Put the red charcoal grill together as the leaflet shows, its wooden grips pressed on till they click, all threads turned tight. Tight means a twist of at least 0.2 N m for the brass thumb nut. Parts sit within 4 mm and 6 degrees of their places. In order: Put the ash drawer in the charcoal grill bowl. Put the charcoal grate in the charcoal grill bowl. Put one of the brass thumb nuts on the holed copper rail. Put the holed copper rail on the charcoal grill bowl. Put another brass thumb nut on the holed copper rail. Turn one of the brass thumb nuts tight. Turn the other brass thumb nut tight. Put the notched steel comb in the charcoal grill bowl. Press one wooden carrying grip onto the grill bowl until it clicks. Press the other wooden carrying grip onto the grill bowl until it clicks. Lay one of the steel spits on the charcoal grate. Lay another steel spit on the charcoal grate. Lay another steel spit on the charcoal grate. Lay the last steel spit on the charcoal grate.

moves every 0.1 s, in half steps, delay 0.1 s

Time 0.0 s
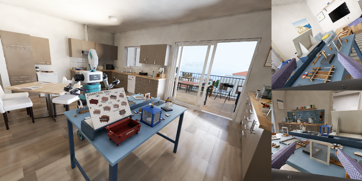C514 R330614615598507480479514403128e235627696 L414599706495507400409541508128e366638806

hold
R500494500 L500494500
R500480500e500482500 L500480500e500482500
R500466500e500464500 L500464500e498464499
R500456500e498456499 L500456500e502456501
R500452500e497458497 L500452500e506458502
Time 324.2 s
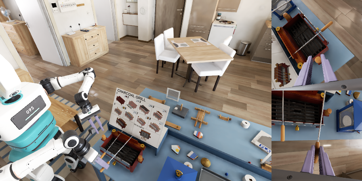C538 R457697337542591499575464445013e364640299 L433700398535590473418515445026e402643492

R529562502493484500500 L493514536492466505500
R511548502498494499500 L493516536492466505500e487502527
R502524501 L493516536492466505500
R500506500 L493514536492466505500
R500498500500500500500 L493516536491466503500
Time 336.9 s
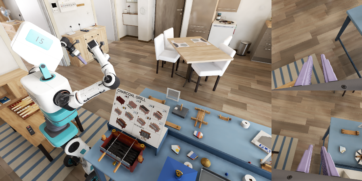C538 R441644513522589540588500452026e459618425 L372655565532589532571500429026e284624561

B567501521
B568501521
B570502521
B571502522
B572501523
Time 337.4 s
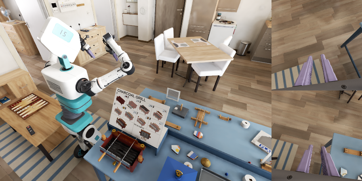C538 R457644553518589541591500459026e481618466 L384655599529589534576500435026e296624588

B572501523
R500500500 B572502522
B572502522
B571501522
B570501522
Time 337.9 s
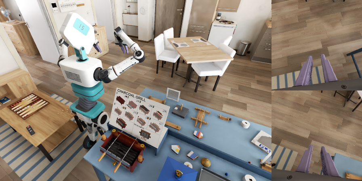C538 R470644597515589543594500467026e502618512 L393655636526589537582500442026e306624617

B568501521
B566501520
B564501520
B561502519
B558501518
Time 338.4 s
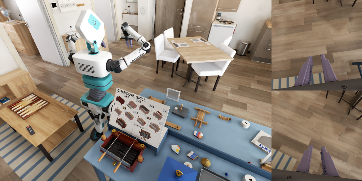C538 R478644638511589544597500475026e517618557 L399655671523589539586500449026e314624645

B555501517
B551501516
B547501515
B543500513
B539500512
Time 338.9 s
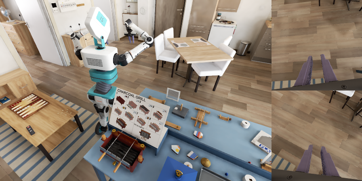C538 R483644670508589544598500481026e527618593 L401655698520589540589500454026e318624668

B534500510
B529500509
R499498497 B524500508
B519500506
B513500504
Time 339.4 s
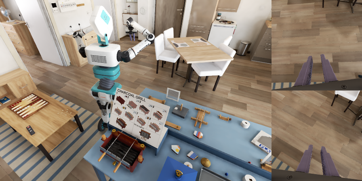C538 R484644689507589545599500485026e532618615 L402655714519589541591500458026e320624682

B508500502
hold
B504500496
B510500489
B518500481
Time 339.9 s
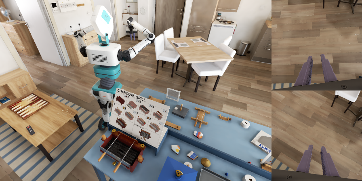C538 R486643692507589545599500484026e533618619 L403654717519589541590500457026e321624686

B525500473
R503502502 L503502502 B531499465
B537499458
B543498452
R502502501 B549498446
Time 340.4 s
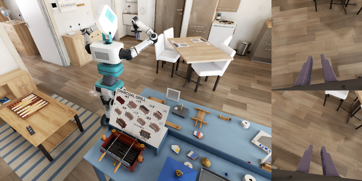C538 R504643696513589544596500472026e540618619 L425655732524589538584500446026e337624709

Re499494494 L503500502 B553497440
B557496435
B561496431
B565496428
L502502501 B567495425
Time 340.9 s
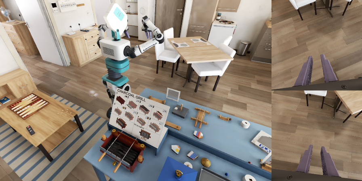C538 R540643699523589539586500449026e555617614 L473654753533589531568500427026e380624750

B568495423
R502500497 B569495422
R502500497500502500500 B570495421
B570495421
B568495423
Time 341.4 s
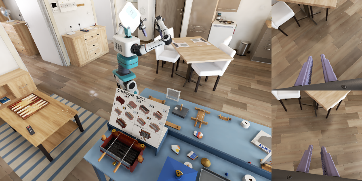C538 R588644688535589529564500423026e575617601 L542655761541589518540500409026e460624791

B566495425
B564496428
R498500499 B561496431
B557496436
B553497441
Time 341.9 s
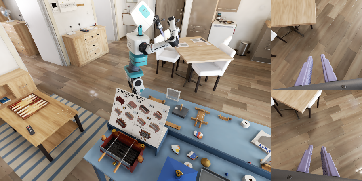C538 R622644667541589519540500409026e587617587 L598655750544589506514500401026e528624802

R498498499 B548498446
B542498452
B536499459
L497498501 B530499466
B523499474
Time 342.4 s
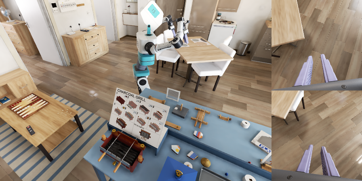C538 R640644651544589512525500403026e591617579 L630655736545589499498500400026e565624799

R499500502 B516500481
R499500502500498500500 B510500489
R498498503 L496498502
hold
hold
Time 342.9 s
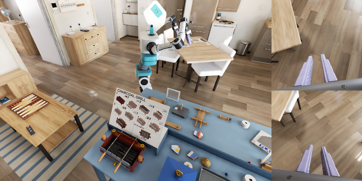C538 R645644645544589510521500402026e593617575 L639655732545589497493500400026e581624797

hold
hold
hold
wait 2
B502500497
B508500490
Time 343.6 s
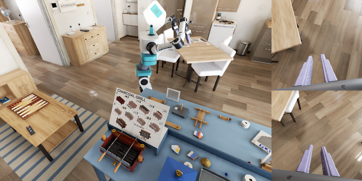C538 R644643646544589510521500402026e593617575 L638655732545589497493500400026e580624797

B515500481
B522499473
R504502498 L504502498 B529499464
B535499456
B540498449
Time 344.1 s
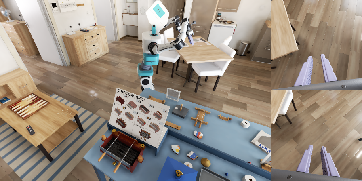C538 R650643636545589506513500401026e593617570 L651654722545589493484500401026e599624792

R501502498 B546497443
B551497437
L502500497 B554497432
R501500498 B557496427
B560496424
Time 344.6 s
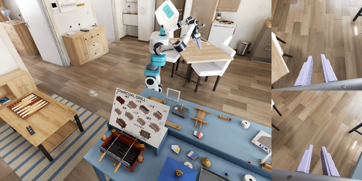C538 R664644603545589494487500401026e591617552 L688655686541589482460500409026e661624763

L499500497 B562496422
B563495421
R498500499 B563495420
B562495421
B561495423
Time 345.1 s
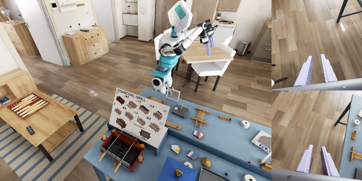C538 R669643564542589482460500408026e585617537 L714655638534589471436500423026e704624725

B559496425
B556497429
B552497434
R499500502 B548497439
B543497445
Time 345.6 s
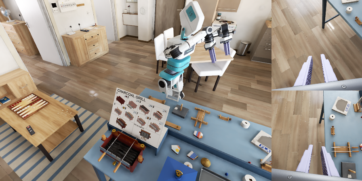C538 R662643526535589471436500423026e575617523 L726655583525589463417500444026e742624669

B538498452
B532499459
R501498503 B526500467
L500498504 B520500476
B513500484
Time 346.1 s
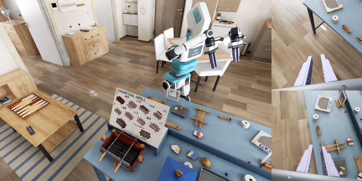C538 R652644502529589465423501436026e565617515 L726655547518589459408500461026e757624627

R502500501 L502500504 B505500492
R501498503 B502500494
B505500486
R500500500 B511500472
R499504494 L497502493 B515499459
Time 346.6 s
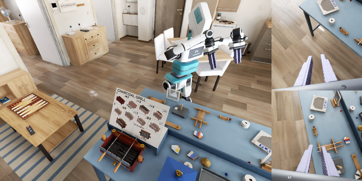C538 R649643499528589464420500440026e563617515 L724654541516589458407500464026e759624621

B519499449
B522499440
B525499433
R498500499 L499500497 B527498429
B527498427
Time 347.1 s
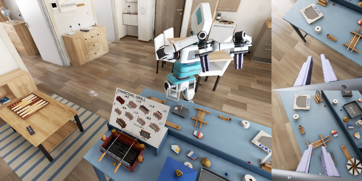C538 R627643487520589459410500457026e546617521 L709655513507589456401500484026e759624584

B527498426
B526498428
B524498434
B521499441
B518499449
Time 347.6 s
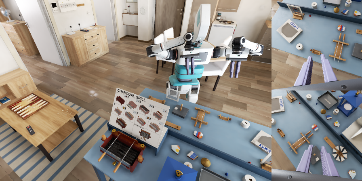C538 R594643479508589455401500484026e526617534 L681655481495589456401500512026e748624536

R502500501 B515499459
L502500501 B511500471
R503500499 B506500484
L506500502
R503498502
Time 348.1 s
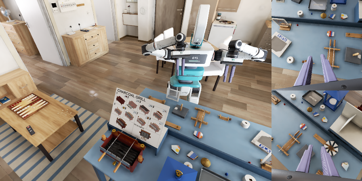C538 R578644479501589455400501498026e518617543 L663655468489589457403500526026e738624513

hold
hold
L498500499
hold
hold
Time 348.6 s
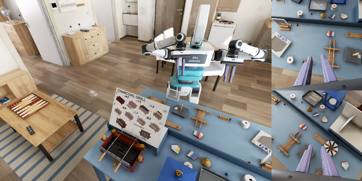C538 R578643479501589455400500498026e518617542 L664655469489589456403500526026e739624514

L489524491503502502500
L479550482505506503500
L468572472509510504500
L461584468511510505500
L459590467510510506500
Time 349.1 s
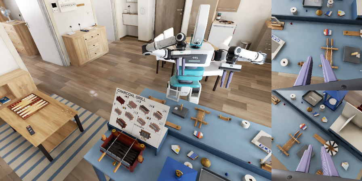C538 R578643479501589455400500498026e518617542 L658667464484591463405496531026e737629511

L459592467510512506497
L462590466510512506500
L462590466510510506500
L461590465510510506500
L459590467510512506500e465538480
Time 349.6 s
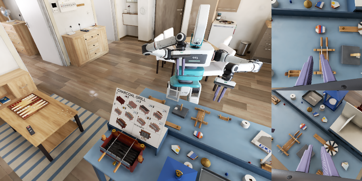C538 R578643479501589455400500498026e518617542 L647692455476594475409487539023e731642504

L459590467510512506500
L459588467510510506500
L461588465507510507500
L464584467507510507500
L471568474507508504500
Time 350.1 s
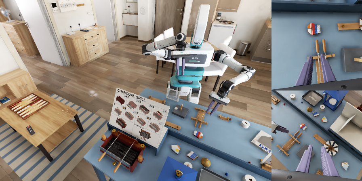C538 R578643479501589455400500498026e518617542 L636718445468594487415478547023e719654499

L479546482505506503500
L489522491
L497506498
hold
hold
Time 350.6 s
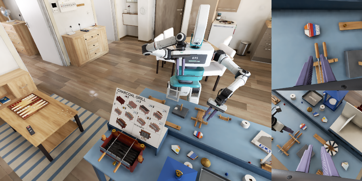C538 R578643479501589455400500498026e518617542 L632726442466594492417474549023e711660497

hold
hold
hold
L501498498
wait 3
L491522499
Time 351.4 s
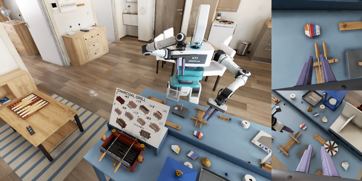C538 R578643479501589455400500498026e518617542 L633726442466594492417474549023e711660497

L481546497
L474562495
L473568494
L477556495
L486538496
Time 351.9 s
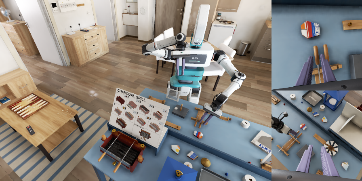C538 R578643479501589455400500498026e518617542 L626741441466594492417474549023e703667497

L494520498
hold
hold
hold
L501500498500502500477
hold
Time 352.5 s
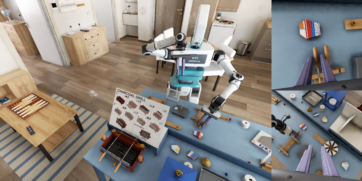C538 R578643479501589455400500498026e518617542 L625744440466594492417474550023e702669497

hold
hold
hold
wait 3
R505510496501492503500 L500476500
R511522490501482506500 L502448501
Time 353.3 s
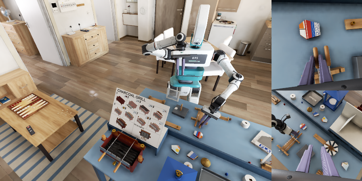C538 R578643479501589455400500498026e518617542 L625744440466594492417474550013e702669497

R515532488502472508500 L507424504500498500500
R517538485501468510500 L514416511498496499500
R520540484500466512500 L537426528492492495500
R520540484501464513500 L559444545485488493500
R520540484502466511500 L571456553485486493500
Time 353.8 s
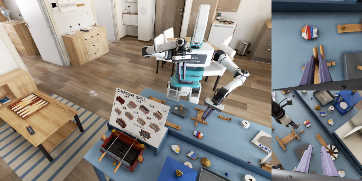C538 R583654475506590457405491469026e519622538 L631724445469594485414479547013e717657499

R520540484501466510500 L574462555487484491500
R518540483501466510500 L573466556485484490500
R517540485502466511500 L573464556484486492500
R519542486501466513500 L574464555484486492500
R519542486500466512500 L571466553485484490500
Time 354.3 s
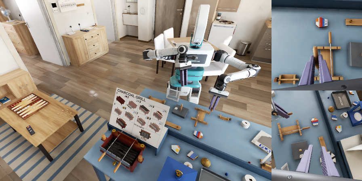C538 R587664471509592461420484442026e521627535 L649714459478592468408491538013e735652507

R518540483501466510500 L556474543488488492500e538482529
R518540483501466510500 L538482529492492495500e526486522
R518540483501466510500 L522492514e510492511
R517542485501466510500 L508498503501498498500
R517540485499464509500
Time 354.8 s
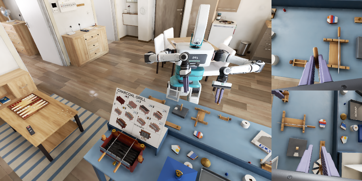C538 R593675466512593465446477419026e524632530 L663707469486589456404500529013e745648514

R518540483499464509497
R520540484499466509500
R520540484497466508500
R517542485497464508500
R517540485499464509500e516510486
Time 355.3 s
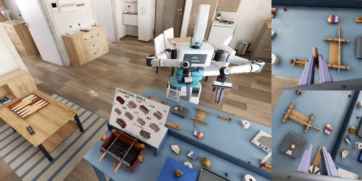C538 R598687462515594469478473406026e527637526 L663707469487589457404500529013e745648514

R519540486499466509500
R520540484498466506500
R517540485498464506500
R517540485498464506500
R520540484497464505500
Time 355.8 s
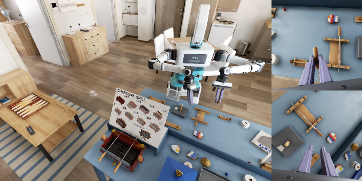C538 R603699457518595475517472406023e533643521 L663707469487589457404500529013e745648514

R520540484497464505500
R517540485497466505500
R517540485497466505500
R517542485498464506500
R520540484498464506500
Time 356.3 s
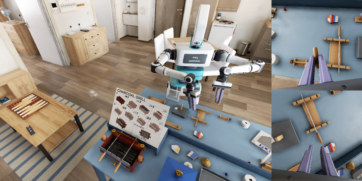C538 R608709453521595479546471416023e537648518 L663707469487589457404500529013e745648514

R519540486497464505500
R517540485497464505500
R517540485497466505500
R517538485497466505500
R512530489497472505500
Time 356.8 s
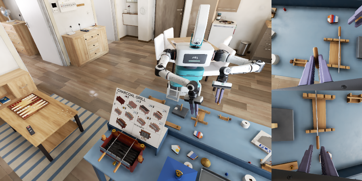C538 R613721449523596485573473438023e546653514 L663707469487589457404500529013e745648514

R508520491498482503500
R505510496499490502500
hold
hold
R500500500
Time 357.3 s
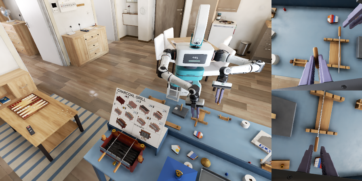C538 R615726447522597487583474450023e551656513 L663707469487589457404500529013e745648514

hold
hold
L499502502
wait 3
R504522498
R510546495
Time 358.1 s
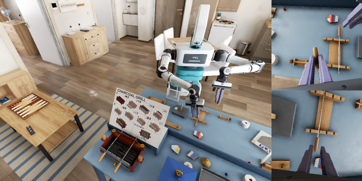C538 R615726447522597487583474450023e551657513 L663707469487589457404500529013e745648514

R516564494
R517570492
R514558493
R509538494
R503518495
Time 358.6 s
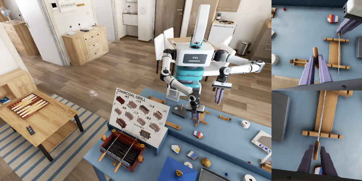C538 R619741445522597487583474450023e558664512 L663707469487589457404500529013e745648514

R501506498
hold
hold
R499500502500500500477
hold
hold
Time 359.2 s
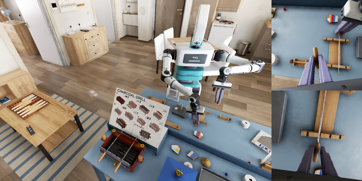C538 R619744445522597487583474450023e559665512 L663707469487589457404500529013e745648514

hold
hold
hold
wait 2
R501472498 L500472500
R500444500 L503440499
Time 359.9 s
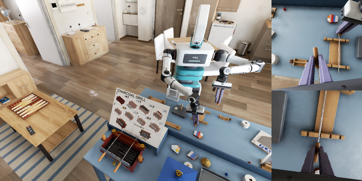C538 R619744445522597487583474450013e559665512 L663707469487589457404500529013e745648514

R495418504500506500500 L502414501500498500500
R493408507501514498500 L502400501
R486418510502526497500 L501394498
R483438515502534494500 L501394498500498500500e488448500
R482452517503536492500 L503394499
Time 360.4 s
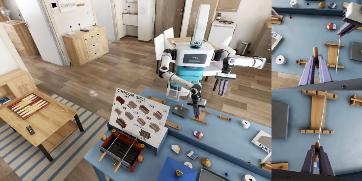C538 R618724446522596484576473441013e552655512 L663684469487589457404500528013e744639514

R479456518504534493500 L503392499
R479458518503534495500 L503394499501498498500
R480460516503536495500 L501394498
R480460516503536495500 L501396498498498499500
R480458516502536494500 L503400499e478442512
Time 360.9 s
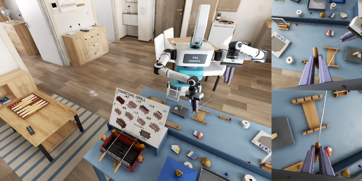C538 R612711451521596479550471418013e542649516 L664654469488589457404500527013e738625513

R479460518502536494500 L502418501e485442519
R479458518502536494500 L500442500500498500500e490454520
R479458518504536493500 L501472498e495474511
R479460518504536493500 L501492498
R480460516503536492500
